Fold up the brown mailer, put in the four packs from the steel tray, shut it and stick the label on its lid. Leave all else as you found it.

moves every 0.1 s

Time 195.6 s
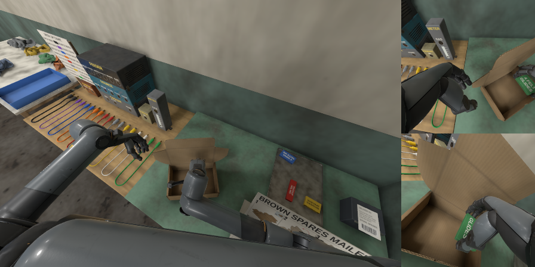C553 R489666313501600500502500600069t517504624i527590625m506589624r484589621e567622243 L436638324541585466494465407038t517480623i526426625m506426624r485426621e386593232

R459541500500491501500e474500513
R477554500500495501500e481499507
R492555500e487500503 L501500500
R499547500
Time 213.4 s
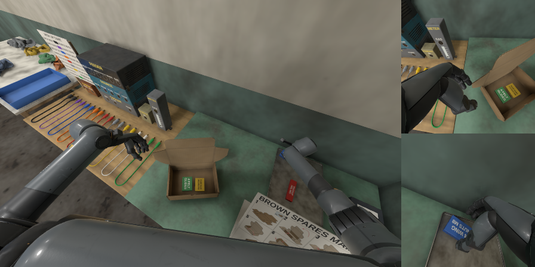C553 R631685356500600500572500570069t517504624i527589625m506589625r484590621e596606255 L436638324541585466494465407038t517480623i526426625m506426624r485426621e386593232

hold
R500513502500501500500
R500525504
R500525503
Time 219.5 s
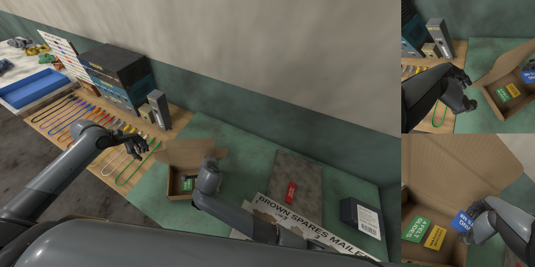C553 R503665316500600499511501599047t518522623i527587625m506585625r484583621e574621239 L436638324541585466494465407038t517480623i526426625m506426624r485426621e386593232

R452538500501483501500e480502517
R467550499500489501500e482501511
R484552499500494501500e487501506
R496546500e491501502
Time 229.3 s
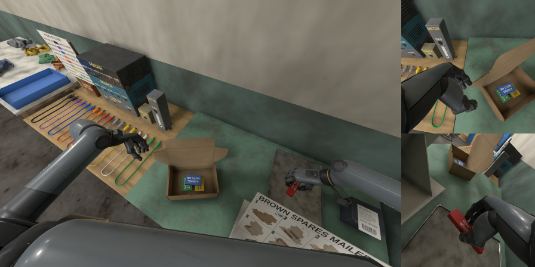C553 R605670305506600497414507550026t517522623i525568623m506561626r486558621e627563230 L436638324541585466494465407038t517480623i526426625m506426624r485426621e386593232

R442460511496494492500
R441461511496494492500
R442462511496495492500
R442464510496496493500i500498500m500484493 L501500500
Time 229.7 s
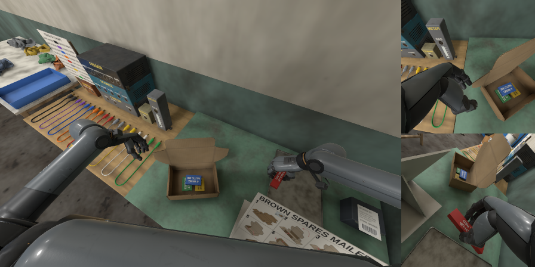C553 R580652309519598492411521541026t517522623i525568623m506561626r486558621e628558235 L436638324541585466494465407038t517480623i526426625m506426624r485426621e386593232

R441468510497498493500
R438479510499505495500
R434492509501512498500
R434507508503519502500
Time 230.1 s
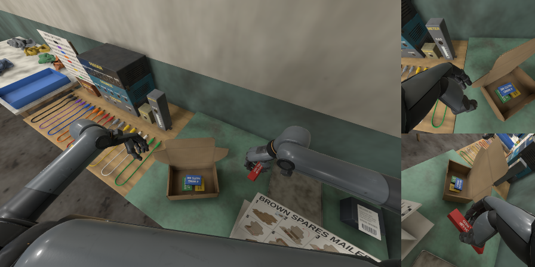C553 R554643312526596488416529546026t517522623i525568624m506561626r486558621e624572246 L436638324541585466494465407038t517480623i526426625m506426624r485426621e386593232

R437518506506524504500
R439525504507527505500
R440527502508528505500m500483492
R440527502508528505500
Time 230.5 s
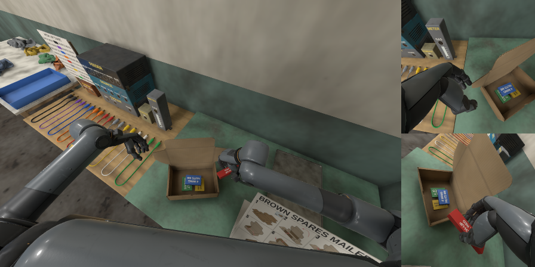C553 R526652314515598488439519577026t517522623i525568624m506561626r486558621e608598250 L436638324541585466494465407038t517480623i526426625m506426624r485426621e386593232

R440528502508528506500
R439529503508528506500
R441531502508527505500
R449540501507523504500e442524493
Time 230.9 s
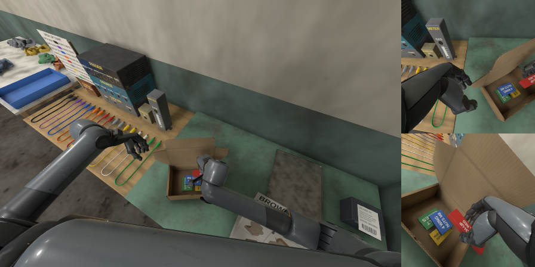C553 R499664316503600495475505597026t517522623i525568624m506560626r486558621e581617247 L436638324541585466494465407038t517480623i526426625m506426624r485426621e386593232

R459549500505518503500e451514495
R477551499503511502500e468508496
R493549498e484504497
R502539499e494501499
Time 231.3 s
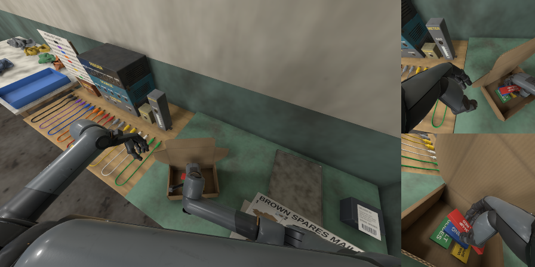C553 R487684317500600500493500600026t517522623i525568624m506560626r486558621e566621246 L436638324541585466494465407038t517480623i526426625m506426624r485426621e387593232

R504527499t499513498i500499500m500487494
R503514499500500500500t500504499m500496498
Rt500499500i500501500m500501500
Rt500499500i500502500r500502500
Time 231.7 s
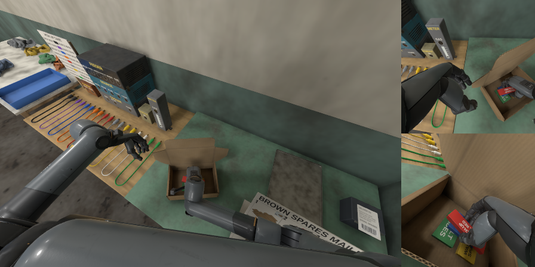C553 R487691317500600500493500600028t517520623i525568624m506561626r486558621e565622246 L436638324541585466494465407038t517480623i526426625m506426624r485426621e386593232

Rt500499500i500503500m500502500r500503500
Rt500499500i500503500m500503500r500504500 L500500500
Rt500496500i501506500m500508500r499507500
Rt500493500i501509501m500516500r499513500
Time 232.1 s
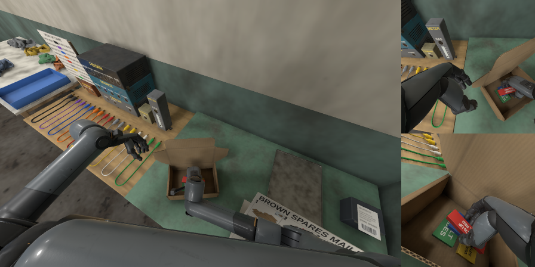C553 R487691317500600500493500600034t517517624i526572624m506563625r486563621e565622246 L436638324541585466494465407038t517480623i526426625m506426624r485426621e386593232

Rt500495500i501506501m500516499
Rt500499500i500502501m500515499r499510500
Rt500503500i500499500m500513499
R500488500m500503500
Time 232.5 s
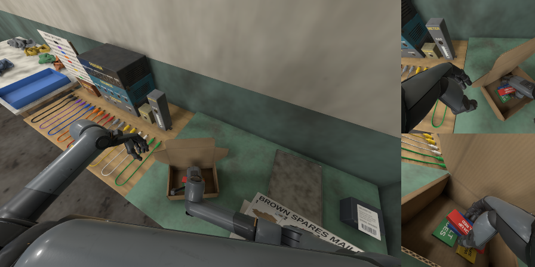C553 R488691317500600500493500600049t517514624i526577625m506582624r485576621e565622246 L436638324541585466494465407038t517480623i526426625m506426624r485426621e386593232

R500469500t500503500i500498500m500500501r500500501
R507452500499500501500t500504500i500497500m500493501r500497500
R519445499497500503500t500504500m500496500e526496497
R537452500494499506500m500495500r500498500e539492493 L501499500
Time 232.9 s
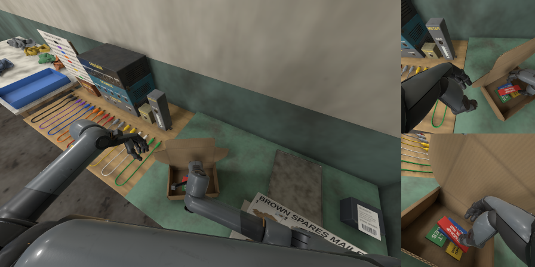C553 R492673316497600498493501600042t517518624i526575625m506578625r485575621e572621245 L436638324541585466494465407038t517480623i526426625m506426624r485426621e387593232

R553465500491499509500t500501500i500498500m500499500e549487486
R563474499490499511500t500505499i500496499m500498500e554480481
R566476500490499512500t499500500i500500499m500497500e555474481
R563474506489498511500t500499500i500501500e551469491
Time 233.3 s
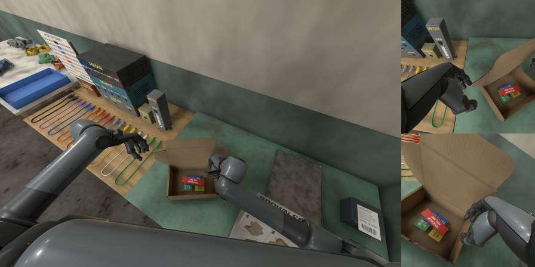C553 R516659316482597485490514599036t517521623i526572624m506576625r485574621e594613237 L436638324541585466494465407038t517480623i526426625m506426624r485426621e386593232

R556469516488497511500
R544465529488497511500t500499500
R530464539488497510500 L499501501
R520469537490497507500
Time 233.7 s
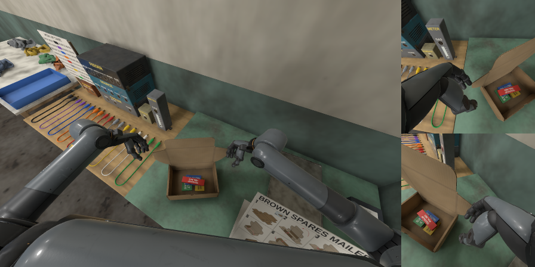C553 R535645326468589467482528594038t517519623i526574625m506574625r485574621e608600245 L436638324541585466494465406038t517480623i526426625m506426624r485426621e386593232

R513476528492498505500
R507486516495499503500
R503494505
hold
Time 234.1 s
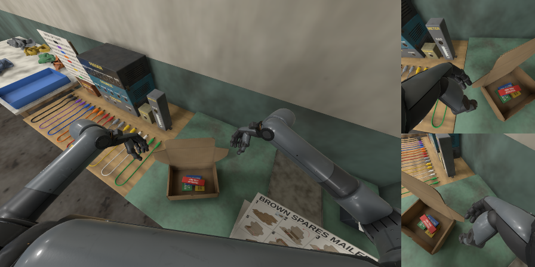C553 R539638334465584459478535591038t517519623i526574625m506574625r485574621e608597253 L436638324541585466494465407038t517480623i526426625m506426624r485426621e386593232

hold
hold
hold
hold
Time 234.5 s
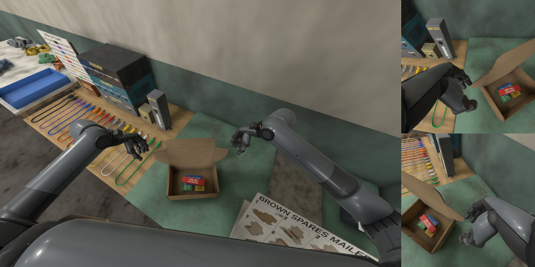C553 R539638334465585460478535591038t517519623i526574625m506574625r485574621e608597253 L436638324541585466494465407038t517480623i526426625m506426624r485426621e386593232

R499500500
hold
R500500500
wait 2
R492505507500500503500t500503500i500497500m500497500r500497500 L507504508499500498500t500497500i500503500m500503500r500503500
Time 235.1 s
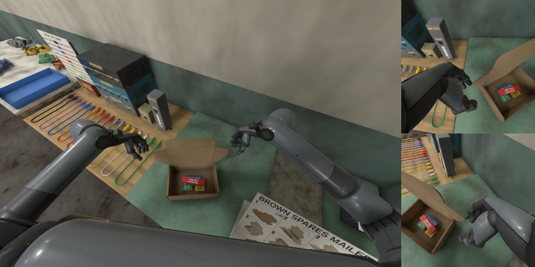C553 R538638334465584460478534591038t517519623i526574625m506574625r485574621e608597253 L436638325541584466494465407038t517480623i526426625m506426624r485426621e386593232

R483510513499500505500t500505500m500499500r500495500 L515509515499500495500t500496500i500502500m500501500r500505500
R477517514498501507500t500502500i500498500m500498500r500498500 L520517518500501492500t501487498i499507499m500503500
R476523511498501509500t500503500i500498500r500498500 L522523515500501491500t500498500i500503500m500503500
R478523504499500508500t501512497i499493498m500495499 L521523508500500492500t500493498i500505499
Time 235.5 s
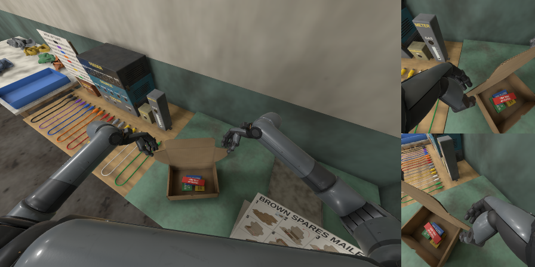C553 R528646339455578457475535590031t517524623i526570625m506571624r485570621e601601257 L445646331550579464489465407026t517473623i525431624m506429624r485430621e390599239

R483520499500500507500t500502500i500499500m500499500 L518520502501500493500t499504501i500499500
R488516497501501505500t501508498i500495499m500497499 L513516499501500495500t500497500i500502500
R492512498501501504500t499496501i500501501m500499500r500497500 L509512500501499496500t500502501i500500501m500502500r500503500
R495507499t500501501i500497500m500496500r500495500 L505507501t500498501i500503501m500504501r500505500
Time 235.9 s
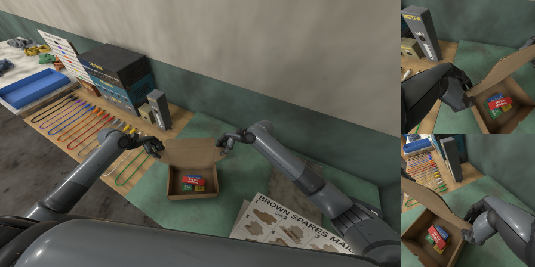C553 R523652339449575458473532591022t517529622i525567624m506568624r486568621e597605257 L451652332556575465487467407024t517472623i525433625m506431624r486432621e394603240

Ri500498501r500495500 Lt500498500i500504500m500504500r500505500
Rt500502501i500497501m500496501r500495500 Lt500496500i499506500m500505500r500505500
R500499500t500503500i500496500m500496500r500495500 Lt500496500i499506500m500506500r500505500
Rt500504500i499494500m500495500r500495500 L500499499t500497500i500505500r500505500
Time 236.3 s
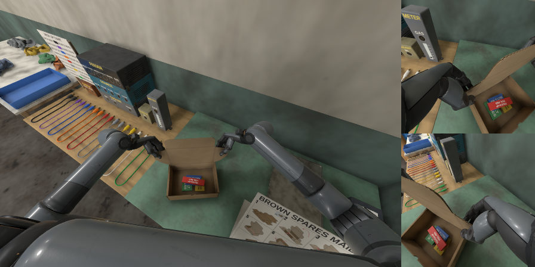C553 R523652339449575458473532591016t517531624i525562625m506563624r486562621e597606256 L451653332556575465487467407014t517468623i525439625m506438625r486438621e394604240

Rt500504500i499494500m500495500r500495500 Lt500497500i499506500m500505500r500505500
Rt500504500i499495500m500495500r500494500 Lt500496500i499506500m500506500r500505500
Rt500504500i499494500m500495500r500494500 Lt500496500i499506500m500506500r500505500
Rt500504500i499494500m500495500r501494500 Lt500496500i500501499m500506499r500505500
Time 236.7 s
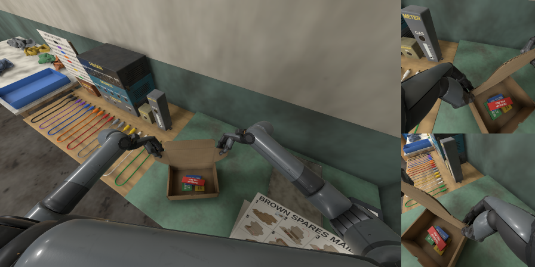C553 R523652339449575458473532591005t517535624i524556625m506557625r487555622e597606256 L451653332556575466487467407005t517465624i524444626m506444625r487444621e394604239

Rt500499500i500495499m500495500r500499500 Lt499500500i500503499m500501499r501506500
Rt500501500i500497499m500499500r500498499 Lt501490496i499508497m500503498r501506500
Rt501512496i499492497m500498498r500497499 Lt502479492i499514495m500505497r500504498
Rt502524491i499488495m500496497r500496498 Lt504472488i499516493m500507497r500506497
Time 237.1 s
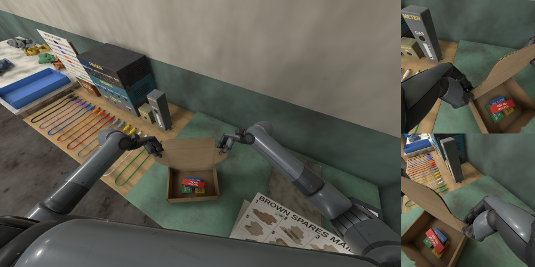C553 R523652339449575458473532591001t517537623i524553625m506554624r487553621e597606256 L451653332556575466487467406000t517463623i524447624m506446624r487448621e394604239

Rt503528487i499483492m500493496r500496498 Lt504474489
Rt503526488r500496498 Li499516493m500506497r500505498
Rt504525489i499483492 Lm500506497
hold
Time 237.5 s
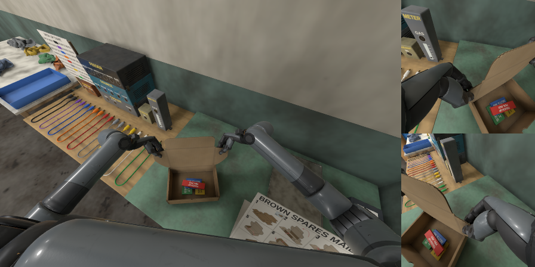C553 R523652339449575458473532591000t517538623i524553625m506554623r487553621e597606256 L451653332556575466487467406000t517462623i524447625m506447624r487448621e394604239

R501499499499502500500 L500499499500498500500
R501500496499512500500 L500499496500488500500
R501500491500523499500 L501500492499478501500
R500499488500528499500 L502499488499473501500
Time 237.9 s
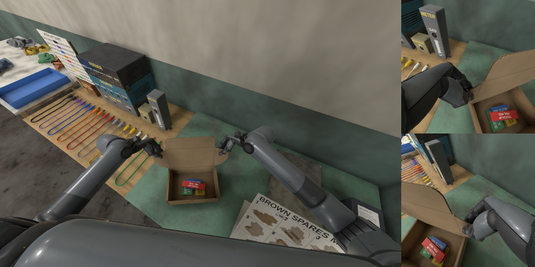C553 R523652337442576471495533594000t517538623i524553625m506554623r487553621e597608249 L451653330562576479508467406000t517462623i524448624m506447624r487448621e397605232

R498499487500529500500 L504499487500471500500
R496499489500529500500 L505500489500471500500
R494499491500529500500 L507500492500471500500
R492500491500529500500 L508500493500471499500
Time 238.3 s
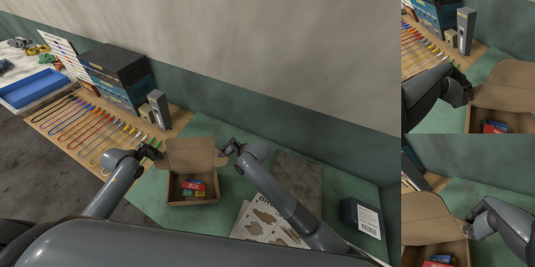C553 R523652334436577498535532588000t516538623i524552625m506553623r487553620e590615235 L452652327564577507548468418000t517462623i524448624m506447623r487448621e410611217

R490500491501530501500 L510501492500471499500
R488500491501530501500 L511501492500471499500
R487500492500529500500 L512501493499471499500e541506486
R486500494500529500500 L513501496499471499500e521503496
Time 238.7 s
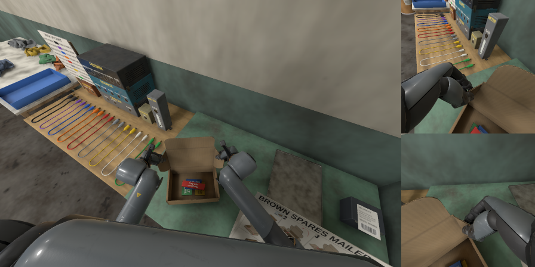C553 R520652332442577526570531564000t516538623i524553625m506554623r487552620e573622224 L454652325554577533578468446000t517462623i524447625m506447623r487448621e430615208

R485500495500529501500e466506495 L514502497500471499500e510503503
R484500496500528501500e482503508 L514502498501472499500e506506510
R486500497501526501500e491502517 L515502499500474498500e504508516
R490500498501516502500e495501513 L512502500500484498500e503506513
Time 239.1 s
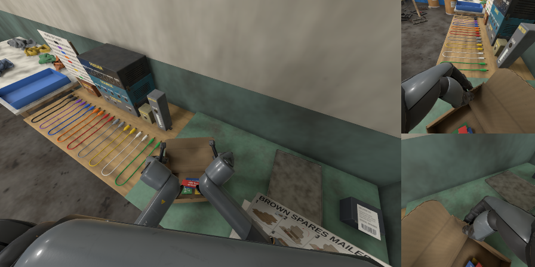C553 R517652330458577548590529532000t517539623i524554625m506554623r487553620e564624225 L458652324535578552594470482000t517462623i524446625m506446624r487448621e433617211

R493500500500505502500e497501506 Le501503505
Re498500502 L505501501500500497500
L505501501
R495500500500498503500t504519492i499486494m500495498r500497499 L505501501500503497500t503481492i499513494m500505498r500504498
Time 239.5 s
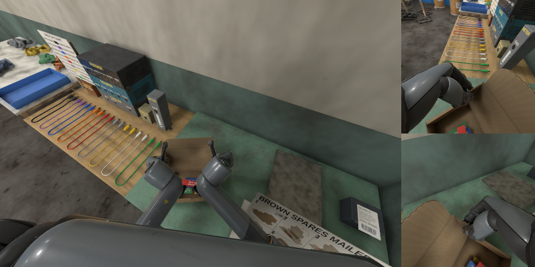C553 R517652330459577549591529530000t517539623i524554625m506555623r487553621e564624227 L458652324534578553594470484000t517462623i524446625m506446624r487448621e433618212

R498501499500491503500t501506498i500495498m500498499r500499500 L502502500500510497500t501493498i500505498m500502499r500501499
R501500497499483503500t500499500i500501500m500501500r500501500 L499502498500517497500t500501500i500499500m500499500r500499500
R504500496499479502500t500499500m500501500 L497501496500521498500t500501500i500499500
R505500496499478502500e534492497 L495501495500522498500e462485496
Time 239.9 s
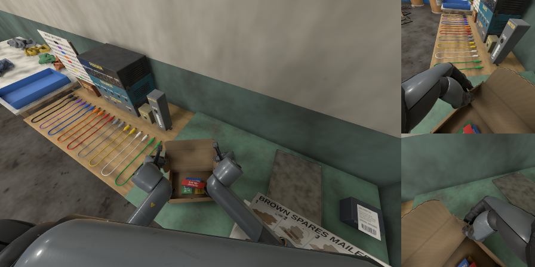C553 R518652329448577537581531550003t517537623i524557626m506556624r487554621e571622225 L457652323547577543587469461004t517464623i524444625m506444624r487446621e425614210

R507500497499477501500t500499500i500499500r500501500e537490500 L493501496499523499500m500499500r500499500
R509499498499475500500t500498500i500501500m500502500r500503500e538487504 L492500497498525500500t500502500i500498500m500497500r500497500
R511497500497471499500t500491500i501508499m500508500r499510500e542483512 L489498499497528501500t500509500i501490499m500491500r499489500
R514495502496469497500t500496500m500504500r500505500e544478521 L485495500496531503500t500505500i501493499m500497500r499494500
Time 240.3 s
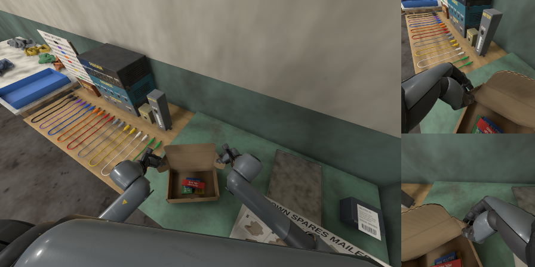C553 R522651327439578512555532577013t517532623i525561625m506561624r486561621e588617227 L453652321559578519565467432014t517469623i525439625m506438624r486439621e405605212

R516494504496468496500t500493500i501509499m500507500r499507500 L483493501496532504500t500507500i501492499m500494500r499492500
R517494504495468496500t500497501i500503500m500504501 L482493502495532504500i500497500
R521494503495468494500t500492500i501506500m500509500r499508500 L480493501495532506500t500508501i501493501m500491501r499491500
R525493504496468492500t500496500i500502500m500504500r500504500 L477493501496532508500t500504501i500497501m500496501r500496500
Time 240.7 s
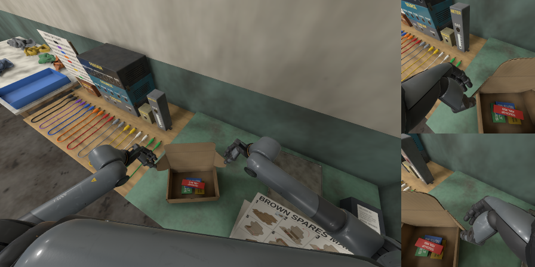C553 R530649327448583479516534593026t516525623i525568625m506569624r486568621e605605239 L445649319554583485529465411028t516476624i525431625m506432624r485431621e383587225

R529493505498469490500t500492500i501507500m500508500r499508500 L473493502498531510500t500507500i501493500m500492500r499493500
R529494509502470490500t500495500m500505500 L471493506501529511500t500504500m500495500
R517499522512475495500 L481498520511525507500
R502505533521480502500i500502500m500501500 L493505532521520501500
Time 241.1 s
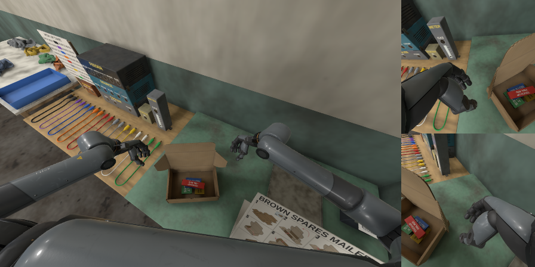C553 R539648334468591472480522595037t516520623i526574625m506574624r485574621e612594249 L435648325535591476494477403038t516480624i526426624m506426625r485426621e375571237

R487512531520486509500r500501500 L509512533521514493500t500501500i500499500m500499500r500499500
R475517524514491514500t500499500i500501500m500501500 L521516526516509487500m500499500
R473516513506496515500 L524516515508504486500m500499500
R477513503500499513500 L522513506501500488500
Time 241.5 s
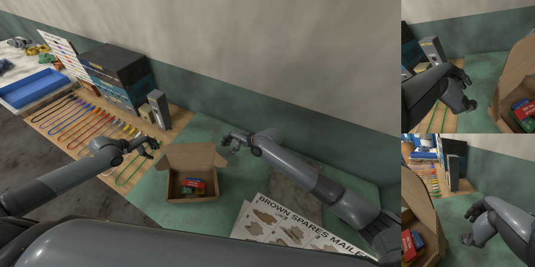C553 R530654343453587482467502594039t516519623i526575625m506575624r485575621e607599251 L443654335548587488481498402039t516481624i526426624m506425625r485425621e378579241

R486507498 L515507501499499493500
R496502498500501502500 L506501499500500497500
hold
L500500499
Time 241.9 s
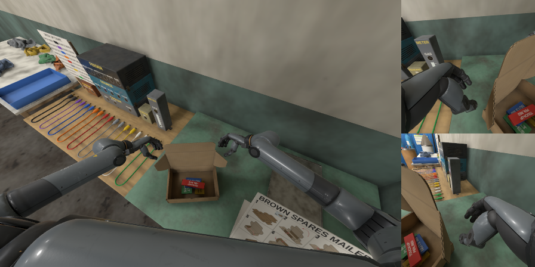C553 R527655342450585482468501595039t516519623i526575625m506575624r485575621e605601252 L446655335552585488481498402039t516481624i526426624m506425625r485425621e379582242

hold
hold
R499500500 L500501500
L499501500
